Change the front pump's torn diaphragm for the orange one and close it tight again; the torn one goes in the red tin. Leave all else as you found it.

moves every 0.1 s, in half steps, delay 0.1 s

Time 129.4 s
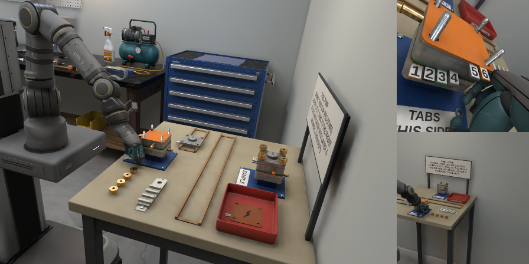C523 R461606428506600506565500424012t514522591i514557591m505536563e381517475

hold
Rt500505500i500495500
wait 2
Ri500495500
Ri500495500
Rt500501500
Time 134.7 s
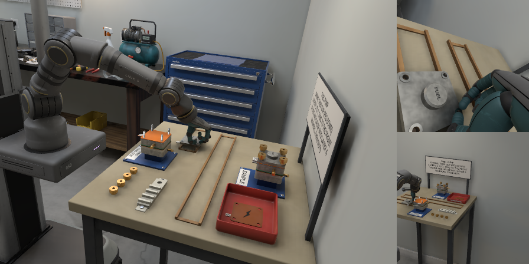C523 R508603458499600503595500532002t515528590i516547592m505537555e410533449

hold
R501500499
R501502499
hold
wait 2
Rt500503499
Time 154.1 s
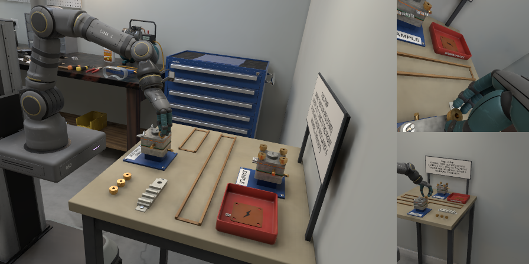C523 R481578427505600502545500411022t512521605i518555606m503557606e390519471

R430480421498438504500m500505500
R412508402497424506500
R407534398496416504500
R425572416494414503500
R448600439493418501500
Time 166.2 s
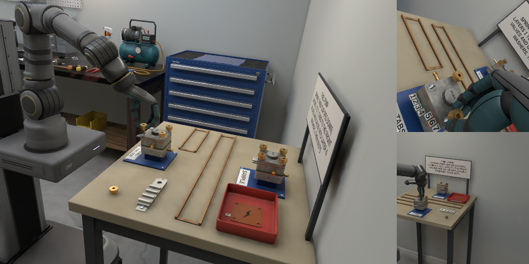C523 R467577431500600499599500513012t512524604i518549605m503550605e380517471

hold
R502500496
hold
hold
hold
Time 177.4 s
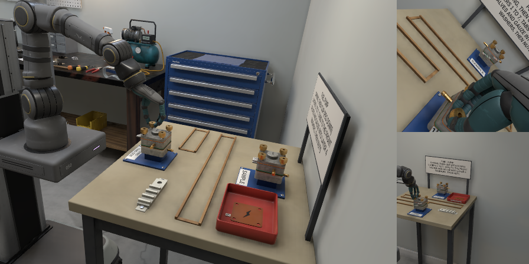C523 R471580445499600500595501467011t512527604i517550605m503553605e375517479

R502500496499630499500m501493497
R502498496496602498500
R502498496494562497500
hold
R499498499499510499500
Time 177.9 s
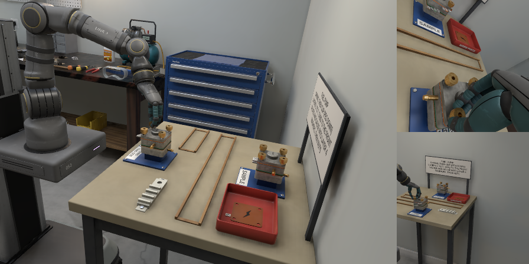C523 R472580444500600501547501412011t512528604i517550605m504553605e381517477

hold
R499500499
hold
Rt501505499i500497499m500496499
R499498499t500501500i500499500m500499500
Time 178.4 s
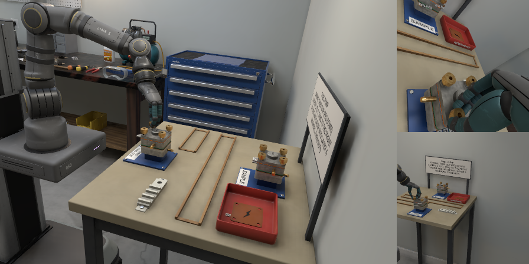C523 R472580444500600500544500410013t512527604i518551605m504554605e382517477

Rt500499500i500501500m500501500
R499496499t500499500i500502500m500502500
Rt500498500i500502500m500502500
R501496499t500497500i500503500m500503500
R501488499500494500500t500492500i500509500m500507500
R500474497500482500500t501492500i500509500
R497464494500460500500
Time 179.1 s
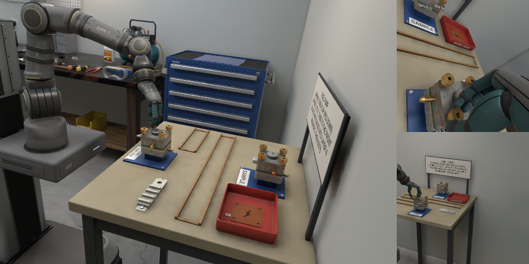C523 R472579444500600500545500411024t512521605i518557605m504559605e382517477

R493464487501430501500
R491472479500404500500
R489482471500388500500t500499500
R489488471499398496500
R493494479497432497500
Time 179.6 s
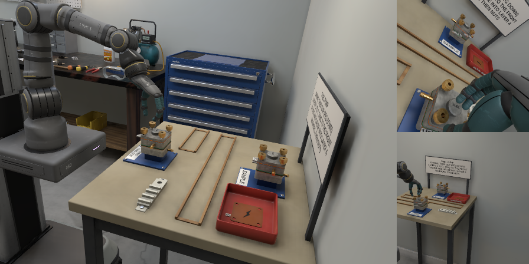C523 R470574442499600501584502445033t512517604i518562605m504562605e375517481

R499496487497464497500
hold
hold
hold
hold
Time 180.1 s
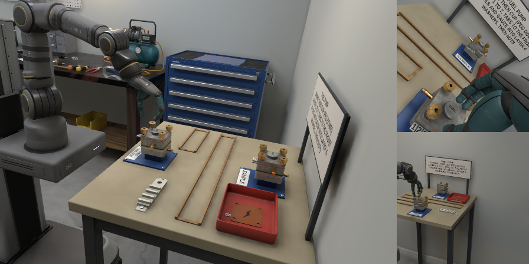C523 R470573439500600500594500465033t512517604i518562605m504562605e374517480

hold
hold
R500500500
R499502501
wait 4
Rt510505500i500508500m500503501
Rt533520495i502525497m500518503
Rt544538482i503545487m500537499
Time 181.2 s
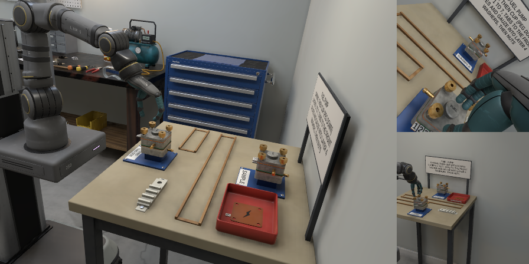C523 R470573440500600500594500465033t514517605i518563605m504563606e374517480

Rt536552468i504548478m500552488
Rt506556461i503534480m500548480
Rt491541470m500529483
Rt489521484
Rt493505498i498494506m500498502
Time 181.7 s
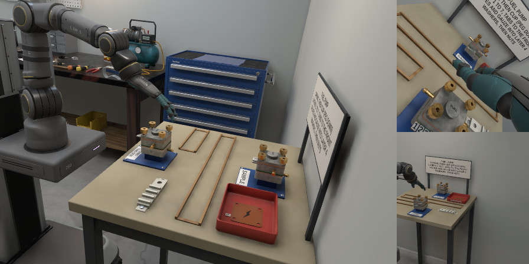C523 R470573440500600500594500465027t556580567i522617585m504622592e374517480

Rt497490508i493471520m499469515
Rt491477512i492443524m500428505
Rt482466508i495434515m501420476
Rt473460498i498450504m502442459
Rt478472495i501469496
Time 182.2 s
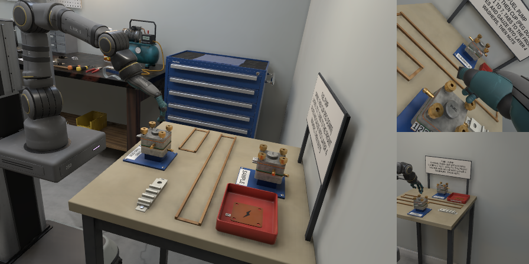C523 R470573440500600500594500465000t541568574i514571608m503559599e374517480

Rt486481495i501487497
Rt494494497i500494499m501499495
R500502497t498497499
R499518496t498498499m500500498
R499538496501502501500m500500499
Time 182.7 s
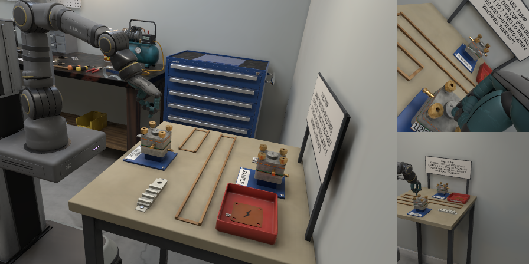C523 R470573440500600500594500465000t519539568i514542605m505536564e374517480

R499542496
R500534500
R490520513
R481510526
R488504537
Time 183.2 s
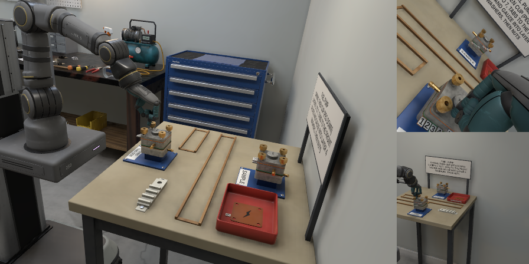C523 R469580440500600500593500465000t518537568i515540604m505536562e374517479

R506500538
R530500532
R546500519
R545500501i500502501
R536500482i500503501
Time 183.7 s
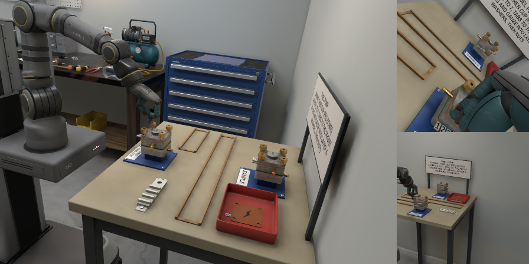C523 R470580446499600500593501465000t518537567i515536603m505536562e374517481

R515500469i499503501
R489500463i499505502
R468500467i499506502
R454500475
R455502496i500499500
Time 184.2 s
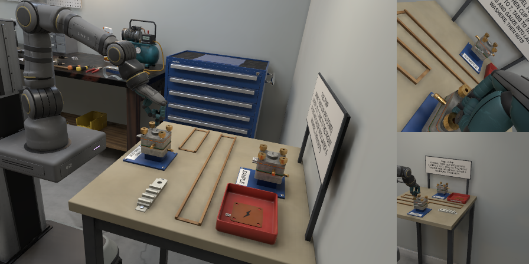C523 R473580442500600500594500465000t518537568i514545606m505536562e376517478

R464502515i500498500
R488500528i500495499
R511500534i501494498
R535500533i501496499
R549500525i500497499
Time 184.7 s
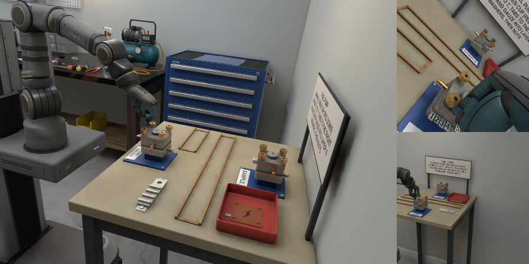C523 R467580442500600500593500464000t518537568i514544606m505536562e372518482

R545500501i500501501
R536500482
R512500469
R489500463i499504501
R470500468i499502501
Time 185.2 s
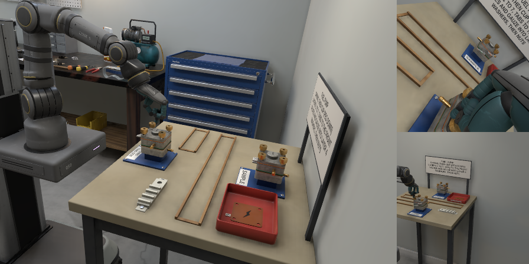C523 R474580445499600500594501465000t517537567i515538604m505536562e377517478

R452502476i499502501
R453502495
R464502515
R488500528
R511500534i501495498
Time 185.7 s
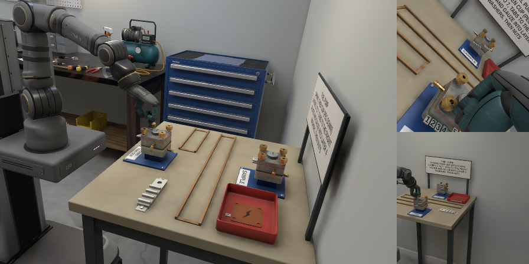C523 R468580441500600500593500464000t517537568i514544606m505536562e373517481

R532500530i500496499
R546500519
R544500500i500499500
R534502484i499502501
R513502471i499503501
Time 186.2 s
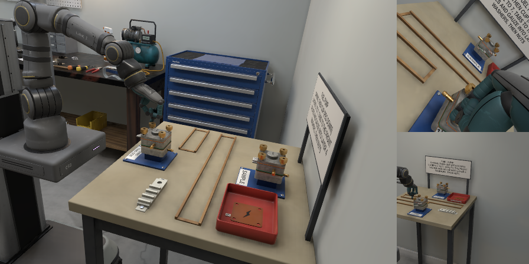C523 R472580446500600500594500465000t517537567i515535603m505536562e375517480

R489502463i499506502
R468500467i499505502
R452502474500500500500
R451502495i500499500e471502533
R463502516i500497499
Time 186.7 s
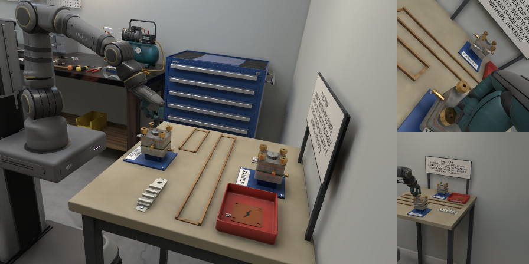C523 R472580442500600500593500464000t517537568i514545606m505536562e376517479

R487500529
R512500536i500496499
R533500529i500497499
R546500519
R544500500
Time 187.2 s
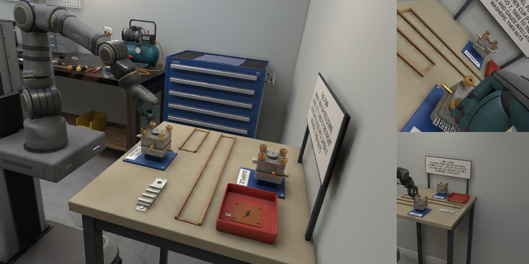C523 R468581445500600500593500465000t517537567i515538604m505536562e373517483

R536500482i499503501
R512500469i499504501
R489500463i499506502
R468502467i498507502
R452502476i499505502
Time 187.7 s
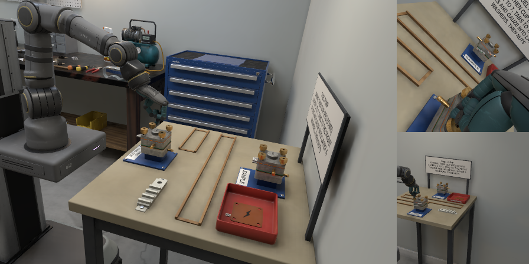C523 R474581444500600500594500465000t517537568i515537603m505536562e378517479

R455502496i499501500
R464500515i500497499
R488500528i500496499
R511500534i500495499
R535500533i501493498
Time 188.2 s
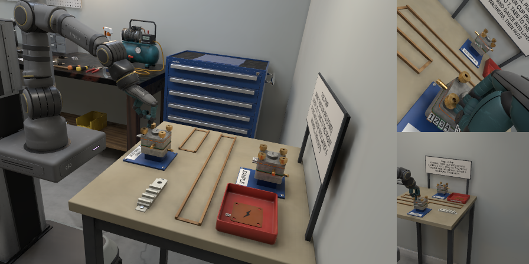C523 R467581442500600500593500464000t517537568i513549607m505536562e373518483

R550500532
R555500525
R552500520i501494498
R531504503i502489497
Ri501493498
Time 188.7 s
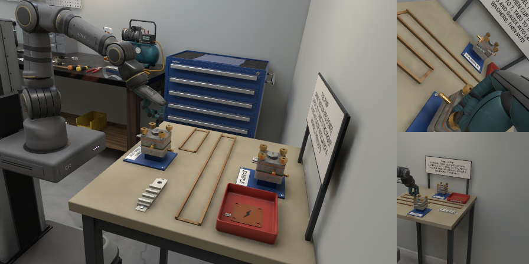C523 R474581446499600500593501464000t517537568i514544606m505536562e377517479

hold
Ri500499500
Ri500501501
Ri500502501
hold
R499500499
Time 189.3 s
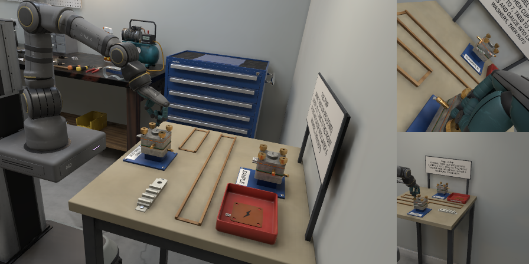C523 R475581444500600500594500465000t517537568i515539604m505536562e378517478

R489498488
R478498477
R462498475
R452500482
R452500499i500496499
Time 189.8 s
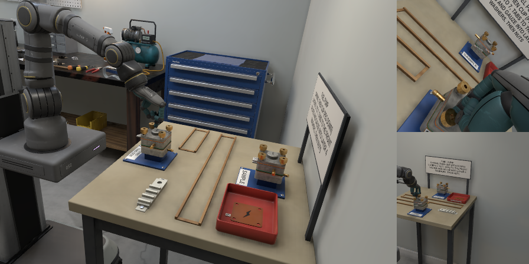C523 R472581441500600500594500465000t517537568i514545606m505536562e377517479

R463500516i500495499
R488500531i500495498
R512500536i500496499
R535500528i499500500
R549500517i500501500
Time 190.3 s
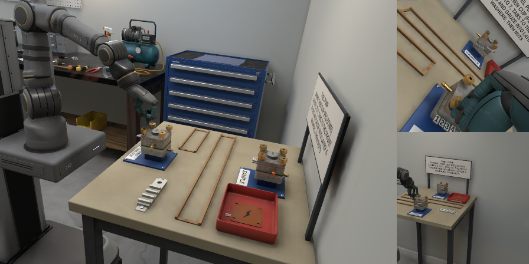C523 R467581444500600500594500465000t517537567i515539604m505536562e373518483

R548500498i500502501
R541498483
R525486471i499503501
R515470469i499502501
R522464462i500501500
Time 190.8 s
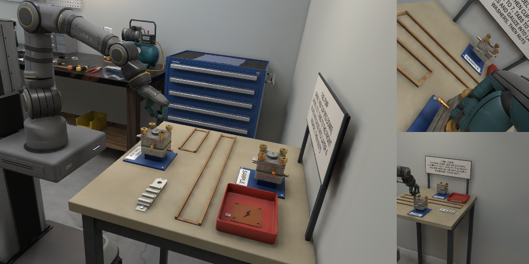C523 R475580444500600500594500465000t517537568i515539604m505536562e378517478

R535472455
R541494456
R538516461i500499500
R525526476i500498500
R513524490
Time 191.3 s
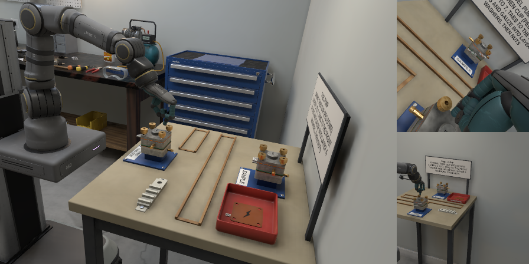C523 R481577436500600500594501465000t517537568i515540605m505536562e383518472

R493516510i500501500
R481508526i500501500
R488502537
R508500540
R530500532i500499500
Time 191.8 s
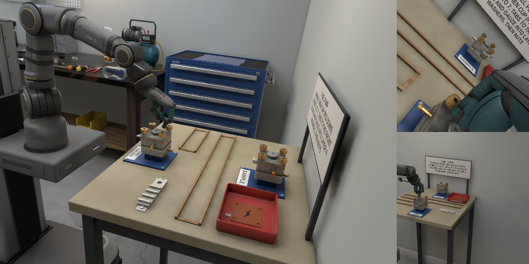C523 R480580438500600500594500465000t517537568i515540604m505536562e383518472

R546502519i500501501
R545502501i500501501
R536500482i499504502
R512500469i499505502
R489500463
